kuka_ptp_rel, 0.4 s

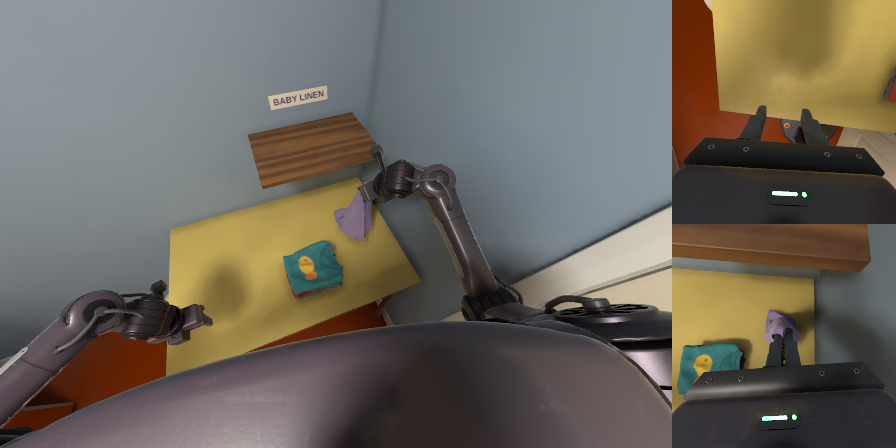R joints 14 21 -6 105 -61 -64 55, 581 -200 309, 61 9 -79, 29 -95 11, 2. L joints -25 63 -3 117 -67 -38 116, 299 348 162, 9 2 -100, 24 -97 0, 50. Torso joints 943. Base. Camera 124 -12 842, 54 -10 -83, -18 -98 0

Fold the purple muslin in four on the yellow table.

R: PTP_REL {A1 3.09, A2 6.92, A3 -6.48, A4 -0.32, A5 -0.61, A6 4.48, A7 8.55}
R: GRIP(0.0)
L: PTP_REL {A1 0.45, A2 -0.18, A3 -0.33, A4 -0.01, A5 -0.29, A6 -0.24, A7 0.20}
